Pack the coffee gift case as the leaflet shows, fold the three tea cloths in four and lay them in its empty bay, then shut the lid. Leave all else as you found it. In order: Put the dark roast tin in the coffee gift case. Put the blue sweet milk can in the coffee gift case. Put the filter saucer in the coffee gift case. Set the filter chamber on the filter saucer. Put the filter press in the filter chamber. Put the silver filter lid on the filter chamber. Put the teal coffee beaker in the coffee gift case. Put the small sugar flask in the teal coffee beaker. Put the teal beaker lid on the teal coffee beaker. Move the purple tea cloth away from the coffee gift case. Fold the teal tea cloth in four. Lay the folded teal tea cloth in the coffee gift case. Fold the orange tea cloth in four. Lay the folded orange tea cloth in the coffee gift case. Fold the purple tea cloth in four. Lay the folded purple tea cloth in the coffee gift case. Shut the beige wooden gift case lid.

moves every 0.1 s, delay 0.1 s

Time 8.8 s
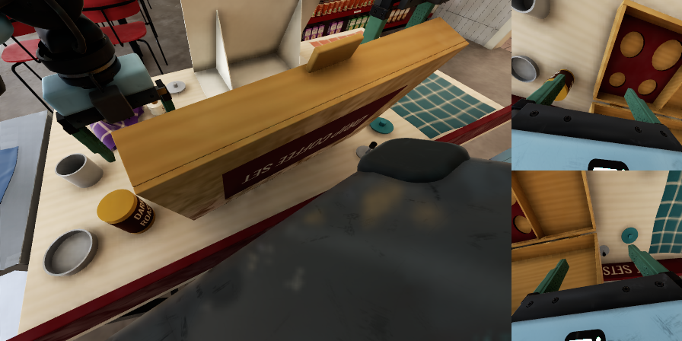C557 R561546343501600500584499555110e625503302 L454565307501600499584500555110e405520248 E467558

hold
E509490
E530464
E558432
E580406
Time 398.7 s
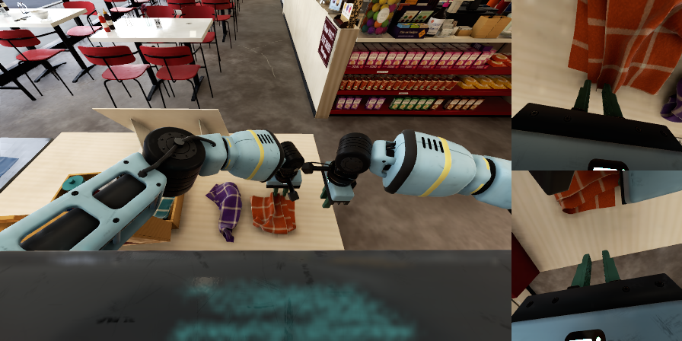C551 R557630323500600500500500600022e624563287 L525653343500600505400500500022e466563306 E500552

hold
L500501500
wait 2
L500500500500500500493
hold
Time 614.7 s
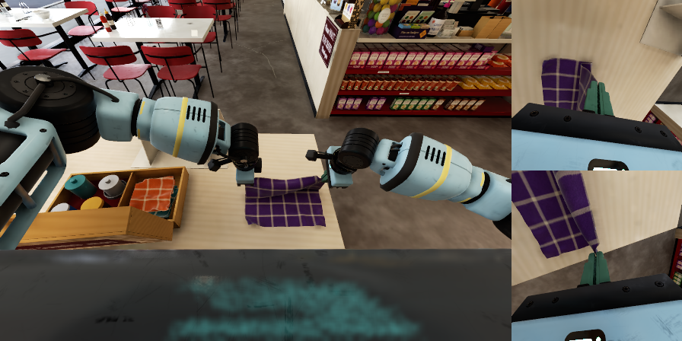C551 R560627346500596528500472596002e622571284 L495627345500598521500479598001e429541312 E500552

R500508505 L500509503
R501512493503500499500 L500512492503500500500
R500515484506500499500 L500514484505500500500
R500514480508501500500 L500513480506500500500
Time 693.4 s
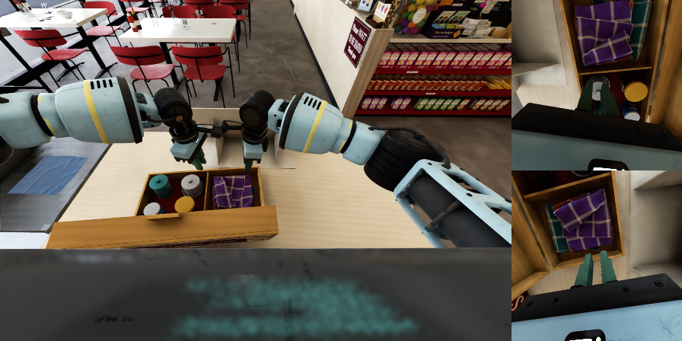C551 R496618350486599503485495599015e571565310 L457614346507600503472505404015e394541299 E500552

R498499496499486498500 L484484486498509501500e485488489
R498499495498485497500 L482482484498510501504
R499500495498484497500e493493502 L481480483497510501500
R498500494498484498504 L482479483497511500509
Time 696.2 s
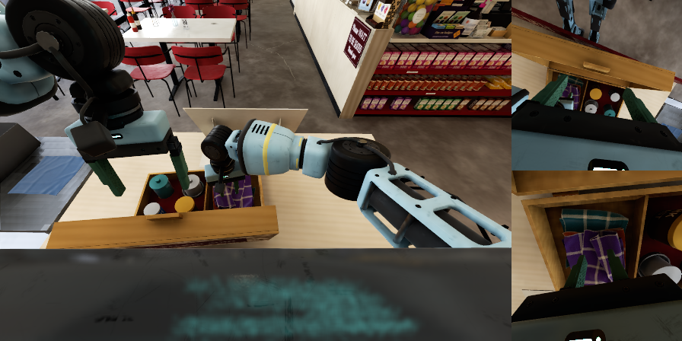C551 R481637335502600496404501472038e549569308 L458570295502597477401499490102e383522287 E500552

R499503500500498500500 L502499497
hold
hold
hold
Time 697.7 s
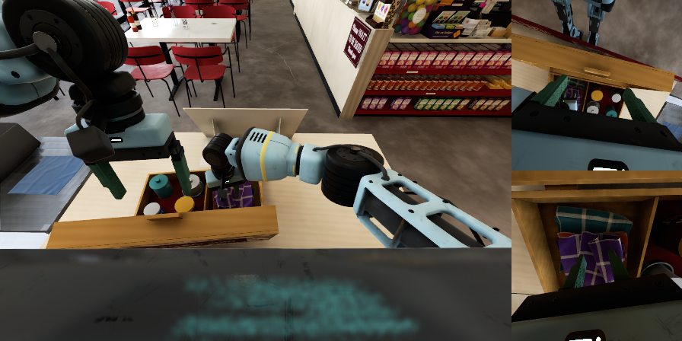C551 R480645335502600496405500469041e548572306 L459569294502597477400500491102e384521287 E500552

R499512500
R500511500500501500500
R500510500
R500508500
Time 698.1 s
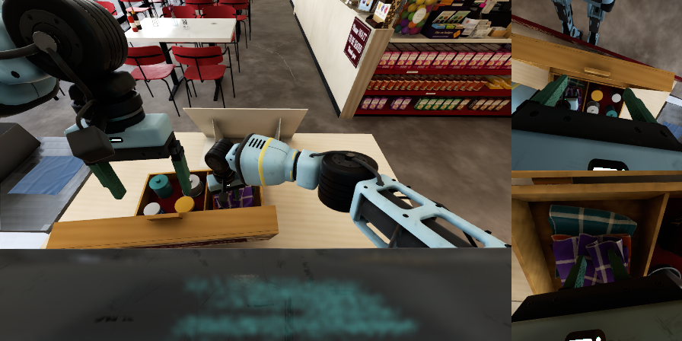C551 R480649335501600495405500470041e546575305 L459569294502597477400500491102e384521287 E500552

R500507500
R500505500
R500503500500500500497
hold
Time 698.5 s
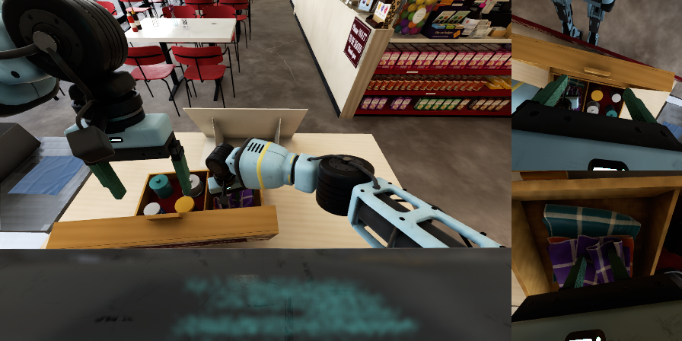C551 R480652335501600495405500470041e545576304 L459569294502597477400500491102e384521287 E500552

hold
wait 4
R500502500500500500503
R500503500
hold
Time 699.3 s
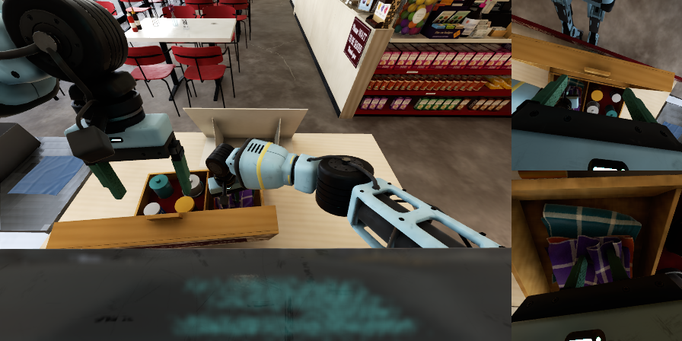C551 R480652335501600495405500470041e545576304 L459569294502597477400500491102e384521287 E500552

R500501500500500500497
hold
hold
hold
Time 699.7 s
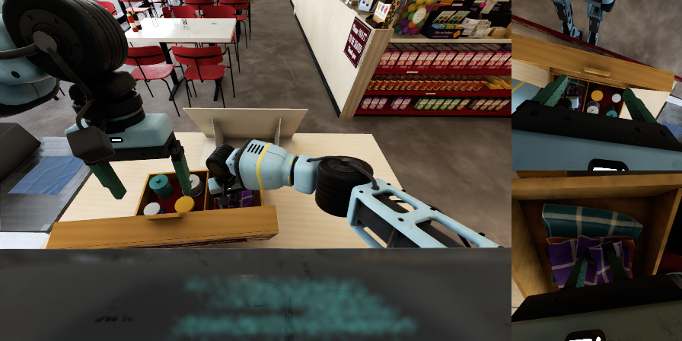C551 R480653335501600495405500470038e545576304 L459569294502597477400500491102e384521287 E500552

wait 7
R500501500500500500507
hold
hold
hold
R500501500500500500506
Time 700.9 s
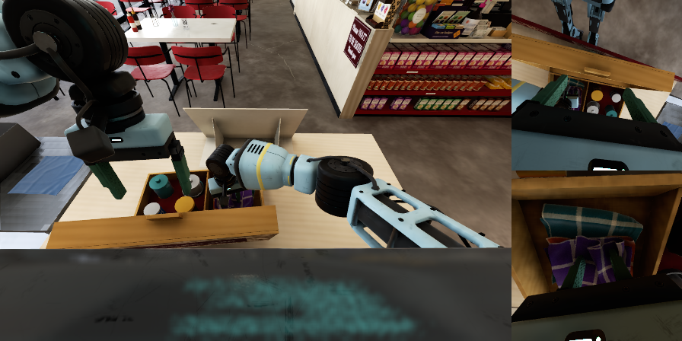C551 R480653335501600495405500470045e545576304 L459569294502597477400500491102e384521287 E500552

hold
R500501500500500500507
hold
R500502500500500500506
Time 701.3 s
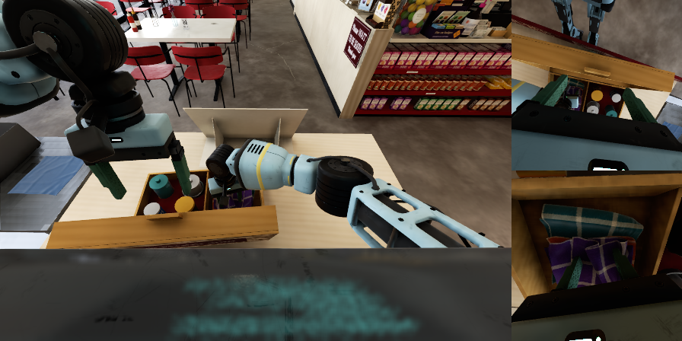C551 R480653335501600495405500470057e545576304 L459569294502597477400500491102e384521287 E500552

hold
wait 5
R500501500500500500506
hold
hold
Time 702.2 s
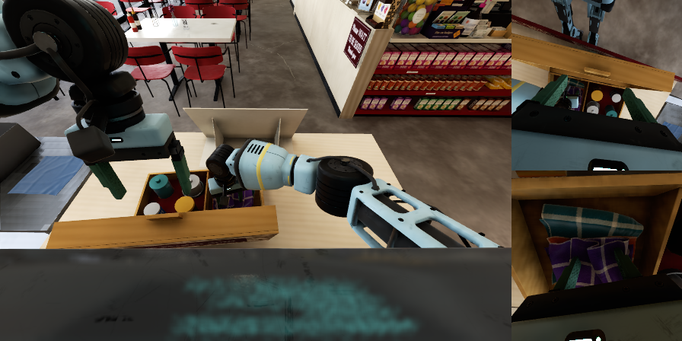C551 R480653335501600495405500470068e545576304 L459569294502597477400500491102e384521287 E500552

hold
R501501500499500500506
hold
R501502501500500500506
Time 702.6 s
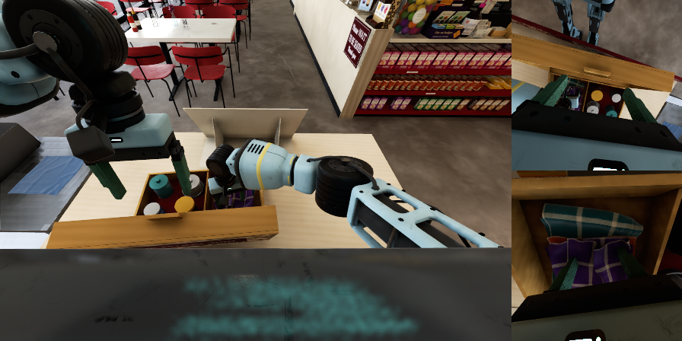C551 R480653335501600495405500470074e545576304 L459569294502597477400500491102e384521287 E500552

hold
R502501501500500500506
hold
R502502501500500500506
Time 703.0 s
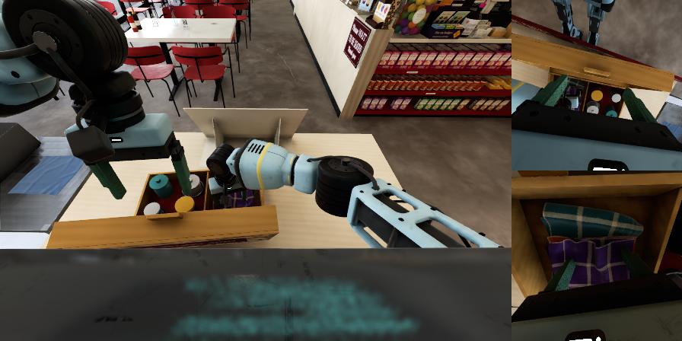C551 R481652336501600495405500470085e545576304 L459569294502597477400500491102e384521287 E500552

hold
R502502500
hold
hold
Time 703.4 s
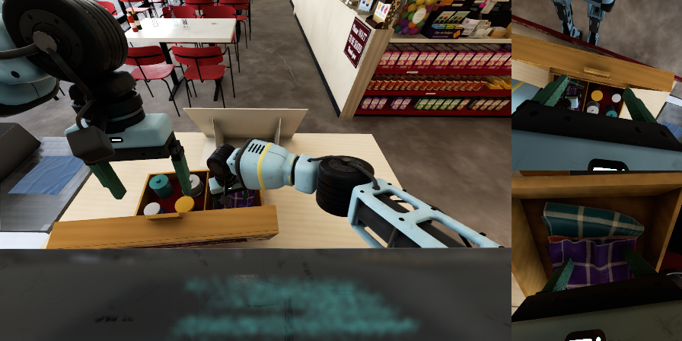C551 R481653336502600495405500470091e546576304 L459569294502597477400500491102e384521287 E500552

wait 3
R502502501500500500504
R503501501500500500508
R503501501
R503502501
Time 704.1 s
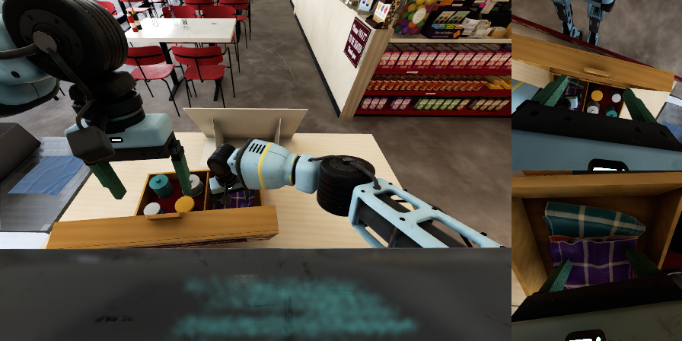C551 R481652336502600495405500470098e546576304 L459569294502597477400500491102e384521287 E500552

hold
hold
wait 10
R501499500
R501496500
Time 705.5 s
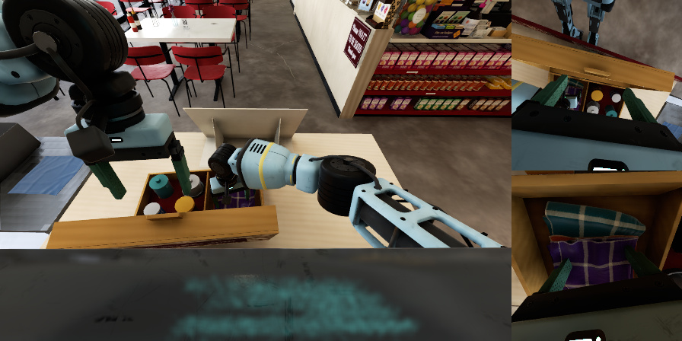C551 R482652336502600495405500470098e547576304 L459569294502597477400500491102e384521287 E500552

R501492501
R500489500e504492505
R500486500e505490505
R500483500
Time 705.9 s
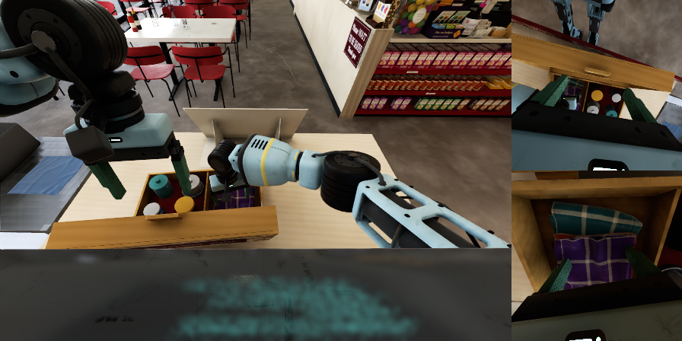C551 R482647336502600495405500470099e548573306 L459569294502597477400500491102e384521287 E500552

R500480500499500501500 L500500500
R501480499
R503479500500503500500
R505479499500506500500
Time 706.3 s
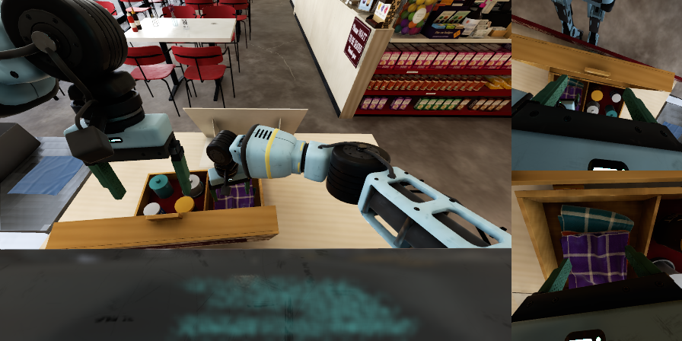C551 R482639336501600495404499471099e551569308 L459569294502597477400500491102e384521287 E500552

R508480499500509500500
R510481500500512500500
R511482500500513499500
R511482499500512500500
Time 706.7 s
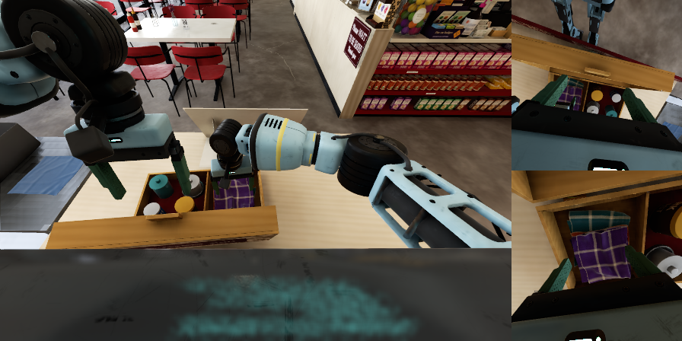C551 R486630336500600495401499488099e558566310 L459569294502597477400500491102e384521287 E500552

R510483499500511500500
R509485500500510500500
R508487500500509500500e509491503
R507489500500507499500
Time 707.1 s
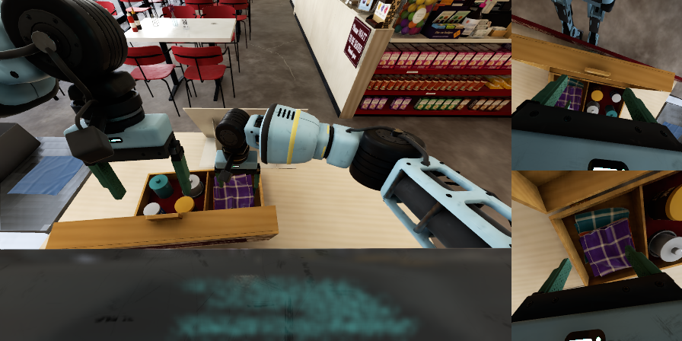C551 R491623335499600496400499504099e564563311 L459569294502597477400500491102e384521287 E500552

R505492499500505499500
R503495499500504500500
R502497500
hold
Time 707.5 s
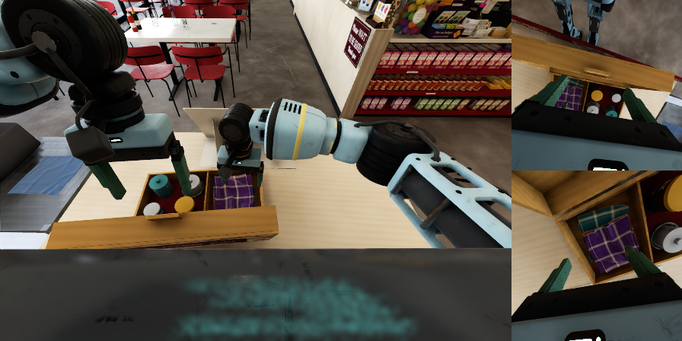C551 R492620335499600496400499510099e565561311 L459569294502597477400500491102e384521287 E500552

hold
hold
R503499500500501500506 L500500500500506499500
R508497499501502500500 L500500500500512497500
R514495499501504500500 L501500500500519495500
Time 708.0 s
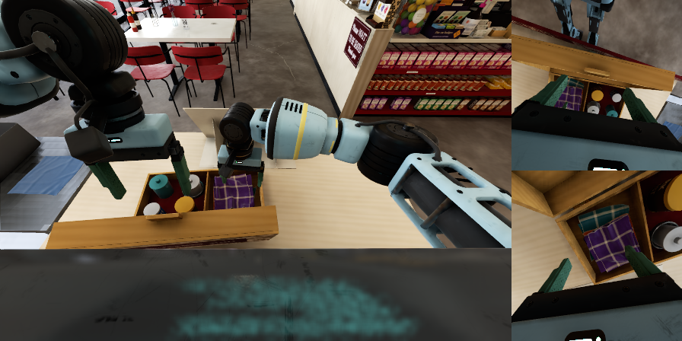C551 R493620335499600496401499510105e567561311 L459569294501597477400501497102e384522287 E500552

R519493498501505499500 L500500500500525494497e500503501
R524492498501506499500 L500500500500532493500
R528490498501507500500 L500500500501537492496
R533488497501509500500 L500500500501540491500
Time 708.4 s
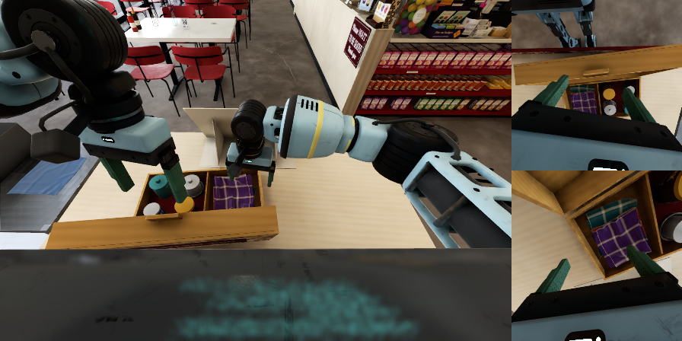C551 R502617334499600498402500519105e578560311 L459569294502597476408511538097e384525288 E500552

R537487496501510499500 L501500500501541490500
R539488495501511499500 L500500500501540491500
R539488494500511499500 L500500500500540491497e501507503
R539490493500511499500 L500500500500540491500
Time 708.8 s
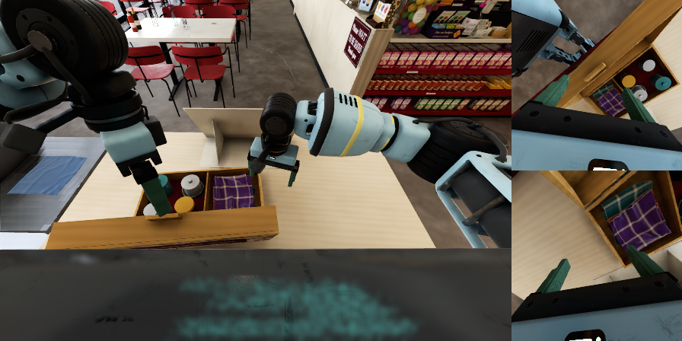C551 R518611332500600500406499534105e594558307 L459569294501597477449521584094e384529290 E500552

R539491491500511499500e536492485 L500501500501540491500
R539492490499512500500e536492483 L500501500501540491500
R539492490499512500500 L500500500501540491497
R540494490499512500500 L500500500500540491500
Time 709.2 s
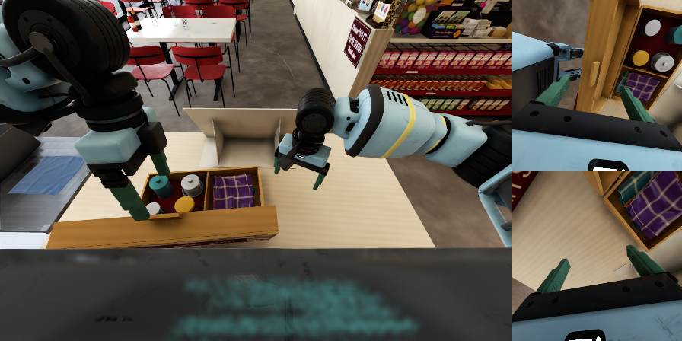C551 R536607329500600500413500550105e610555300 L459569294501597477509523597091e385534292 E500552

R540492490500512500500 L500500500500541491500
R539492490500511499500 L500500500500541490500e500500500
R538493490500511499500 L500500500501540490500e498496498
R535493491500511500500 L500500500501540491500
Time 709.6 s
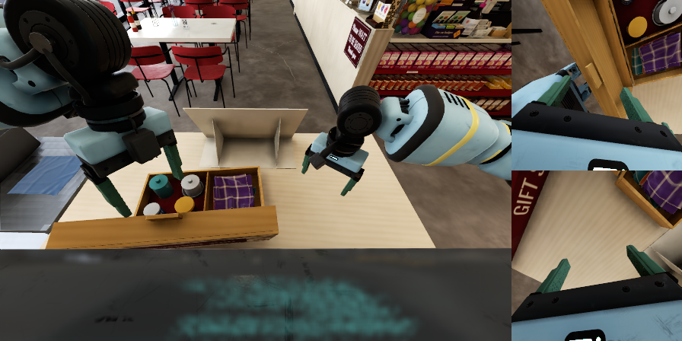C551 R553604324500600501423500564105e624553289 L459569294501597477566517573091e385535292 E500552

R531494492500509500500 L500500500501539491496e500499500
R525495494499507500500 L500500500501534492500e499496498
R520496495499506500500 L500500500500529493495
R515497496500505500500 L500500500500522495500
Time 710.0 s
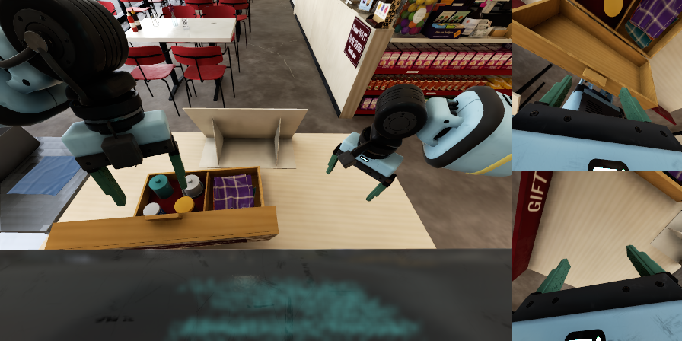C551 R566601321500600500433500574105e632551280 L459569294502597477596505527086e385536292 E500552

R511499497500503499500 L500501500500515497500
R506499499500502499500 L500500500500508499500
hold
hold
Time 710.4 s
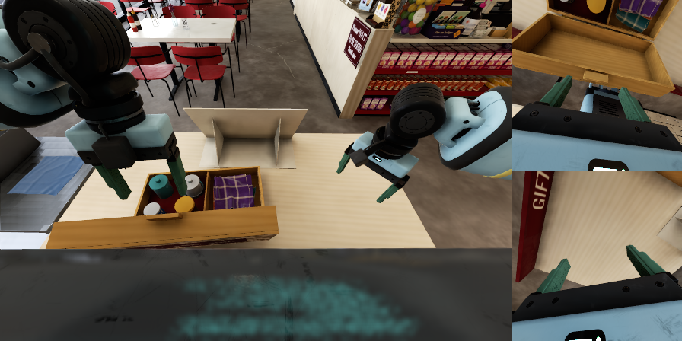C551 R570601320500600500436500577105e634550278 L459569294501597477600501508086e386537293 E500552

L500501499
L500503498
L500506497
L500508495500500499500
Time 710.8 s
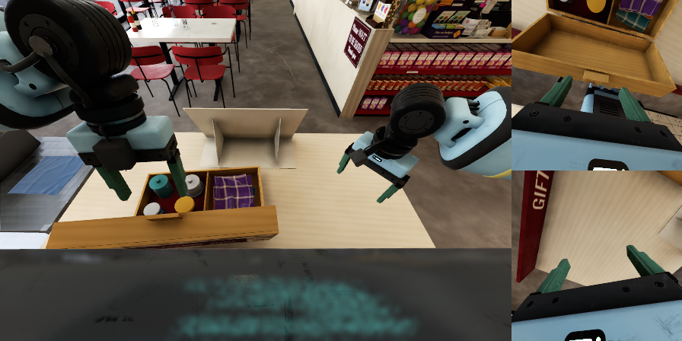C551 R570601320501600500436500577105e634550278 L459571293501597477600501508086e385538292 E500552

L500510494
L500511494
L501513493500499500500e497503497
L501514493e496504497
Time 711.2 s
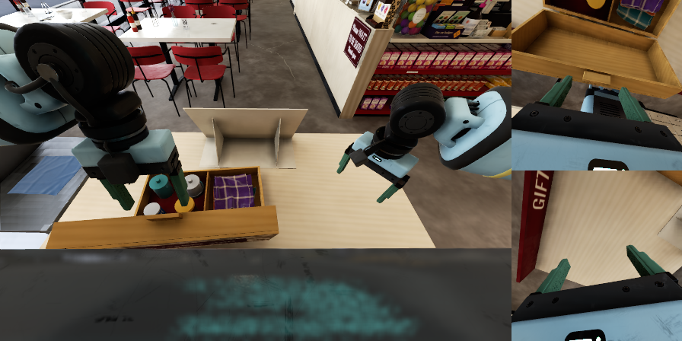C551 R570601320501600500436500577105e634550278 L459576290502597477600500509086e384540291 E500552

L500514494e497506498
L500514496
L500511498
L500509498
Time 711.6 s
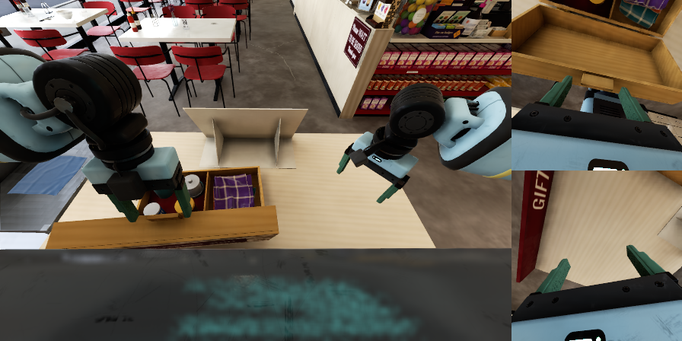C551 R570601320501600500436500577105e634550278 L459581288502597477600500509086e383543291 E500552

L500507499
R500500500 L500505499
hold
hold
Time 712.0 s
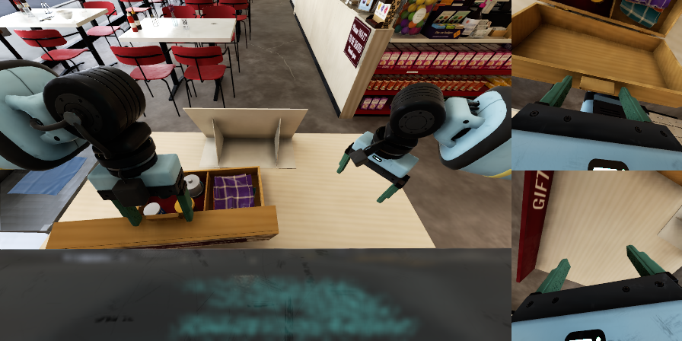C551 R570601320501600500436500577105e634550278 L459584288502597477600500509086e383544291 E500552

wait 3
L500500500500500500494
L500501500
L500501500500500500494
L500500500500500500494
hold
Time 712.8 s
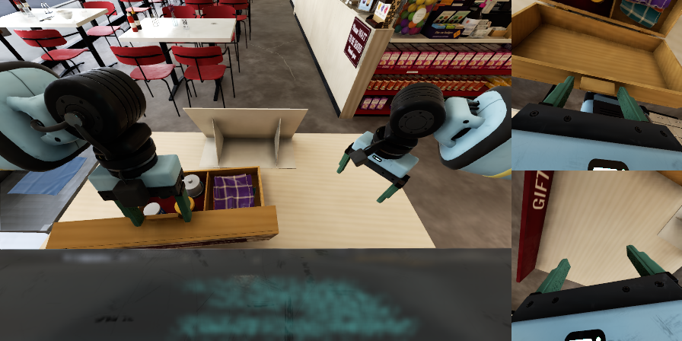C551 R570601320501600500436500577105e634550278 L459584288502597477600500509074e383544290 E500552

L500500500500500500496
hold
hold
L500500500500500500494
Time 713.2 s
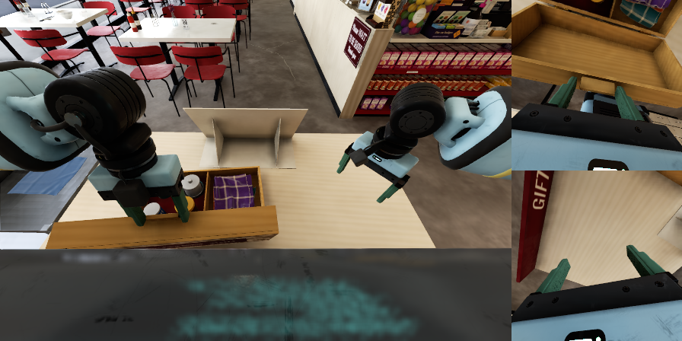C551 R570601320501600500436500577105e634550278 L459584288502597477600500509070e383544290 E500552

hold
L500500500500500500494
hold
L499500500500500500494
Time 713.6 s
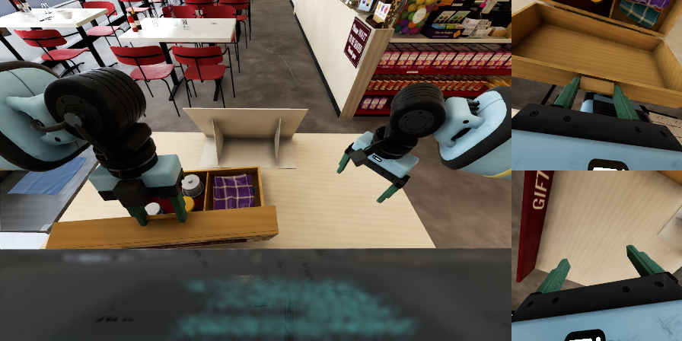C551 R570601320501600500436500577105e634550278 L459584288502597477600500509060e383544291 E500552

hold
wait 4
L499500502
L499499504
L499498507
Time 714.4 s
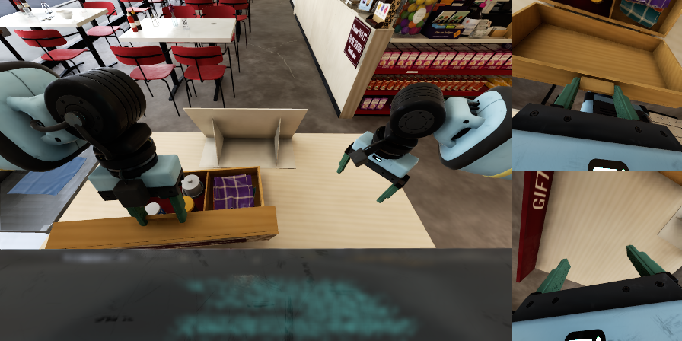C551 R570601320501600500436500577105e634550278 L459584288502597476600500509060e383544291 E500552

L498498510501500500500
L498497512502500500500
L498497514503500500500
L498497516504500500500
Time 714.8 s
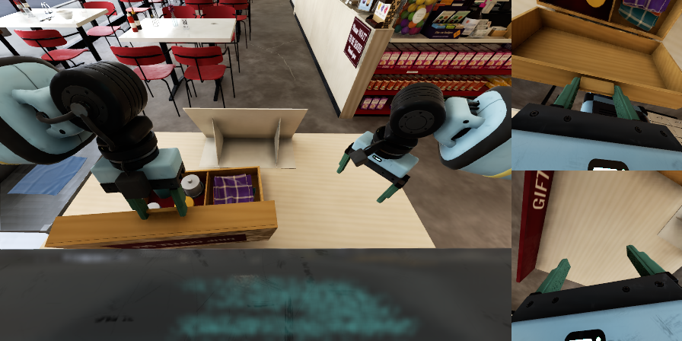C551 R570601320501600500436500577105e634550278 L459583293502597477600500509060e383544291 E500552

L498497518505500500500
L498497519505500500500
L497498519504500500500
L497498519504500500500
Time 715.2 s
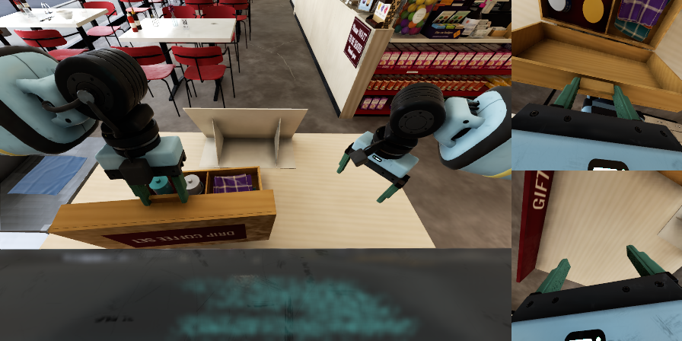C551 R570601320501600500436500577105e634550278 L458582299501598482600500509060e384543292 E500552

L497499519504500500500
L498499519504500500500e501496501
L498500519504500500500e501496501
L497500519504500500500
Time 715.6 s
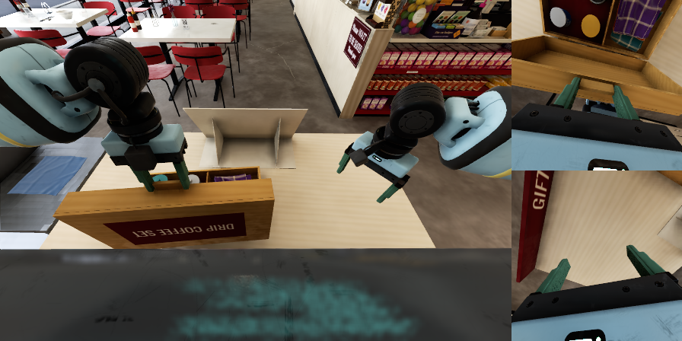C551 R570601320501600500436500577105e634550278 L458581307501599487600500509060e385542292 E500552

L497501518504500500500
L497502518504500500500
L497502518504500500500
L497503518504500500500
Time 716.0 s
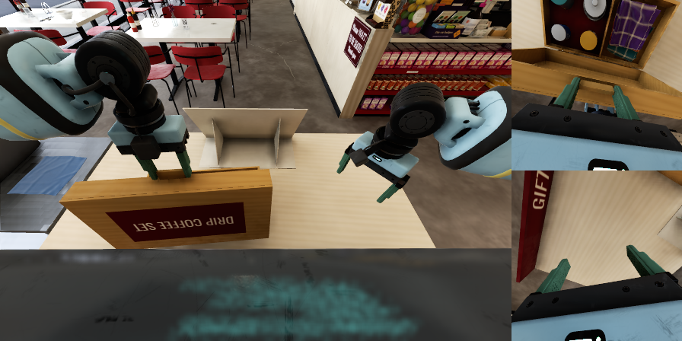C551 R570601320501600500436500577105e634550278 L457582314501600492600500509060e386542293 E500552

L497503518504500500500
L497504518503500500500
L497504518503500500500
L497505517503499500500
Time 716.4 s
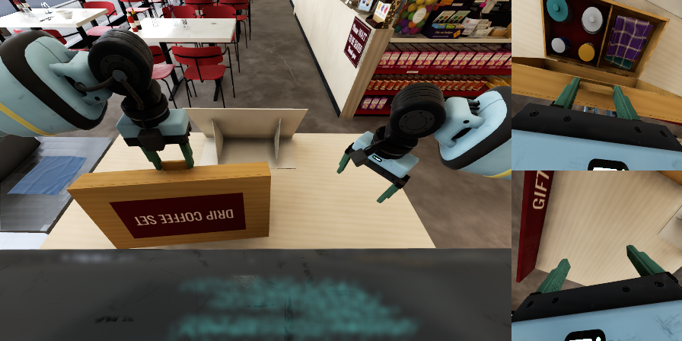C551 R570601320501600500436500577105e634550278 L456583322500600496600500509060e387543294 E500552

L497506517
L497506517502500500500
L497506516503500500500
L497506515
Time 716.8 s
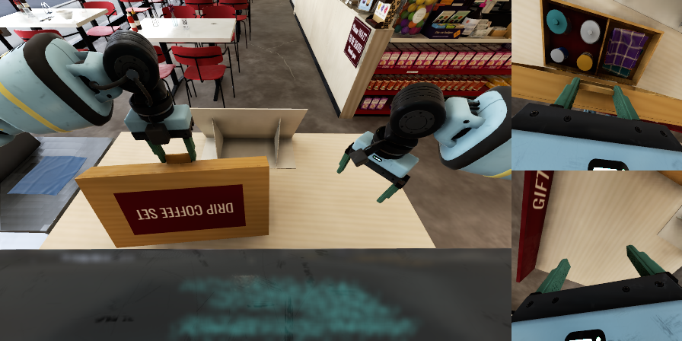C551 R570601320501600500436500577105e634550278 L456585329500600499600500509060e388544295 E500552

L497506513502500500500
L498506511
L498505508502500500500
L498504506
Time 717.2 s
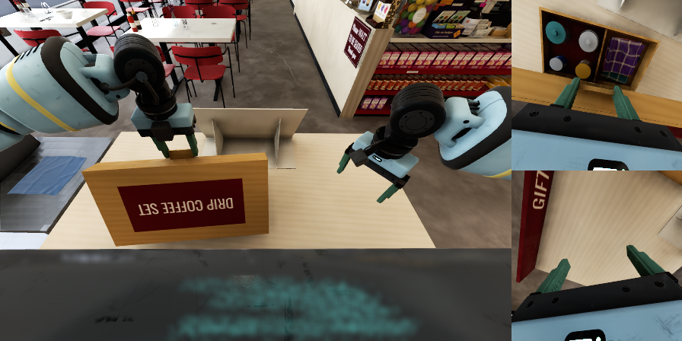C551 R570601320501600500436500577105e634550278 L455588335500600502600500509060e389545296 E500552

L498503504
hold
hold
hold
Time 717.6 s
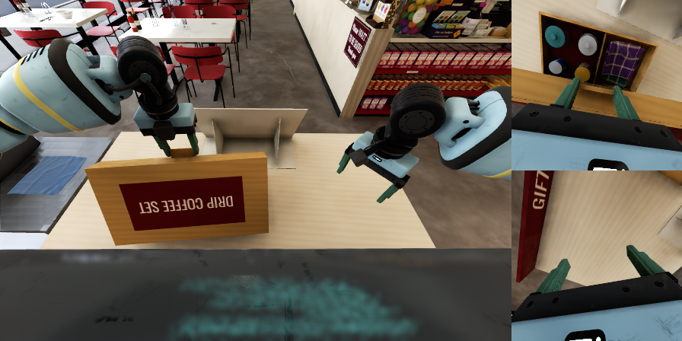C551 R570601320501600500436500577105e634550278 L455589336500600503600500509060e389546296 E500552

L498501501
L498503503501499500500
L498504506502499500500
L498505507502500500500
L498506508502500500500
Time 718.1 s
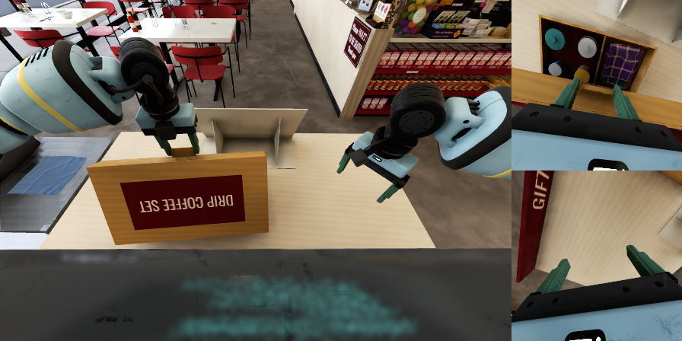C551 R570601320501600500436500577105e634550278 L455590339500600505600500509060e390546296 E500552

L497507510
L497509512502499500500
L497510513503500500500
L497511513502500500500
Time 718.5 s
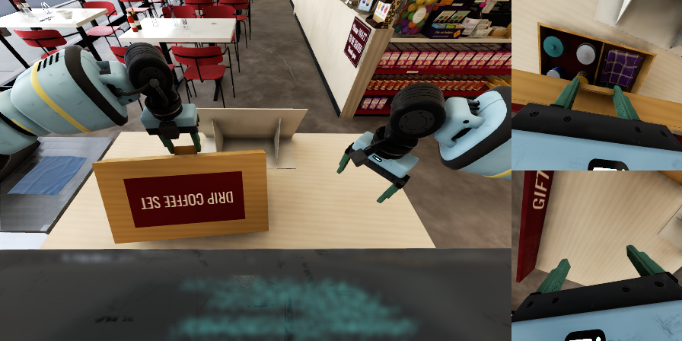C551 R570601320501600500436500577105e634550278 L454593344499600508600500509060e391548297 E500552

L497512513502499500500
L497512513502500500500
L497513513502500500500
L497513512
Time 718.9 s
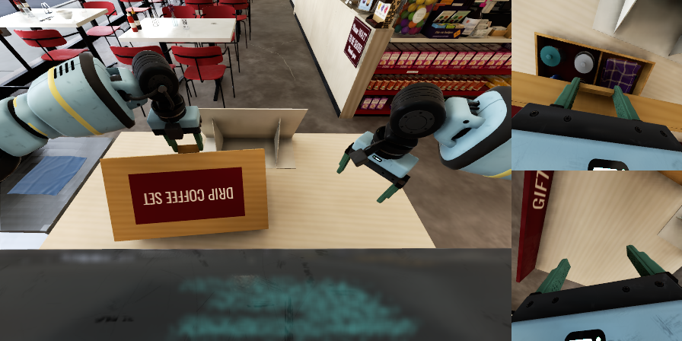C551 R570601320501600500436500577105e634550278 L454598349499599510600500509060e393550298 E500552

L497513512
L497514511
L497514511
L497514510
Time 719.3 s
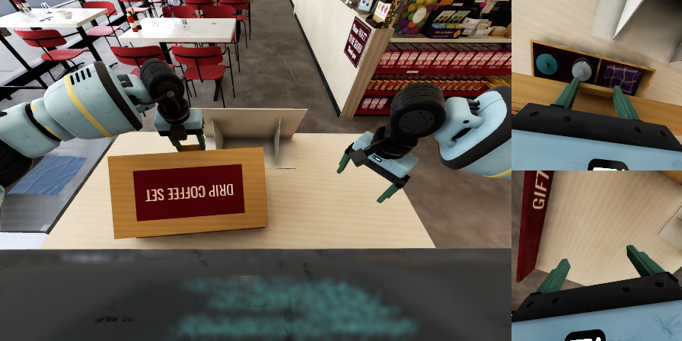C551 R570601320501600500436500577105e634550278 L453604355499599510600500509060e395552299 E500552

L497514509
L497515509
L497516509
L497516508499500500500
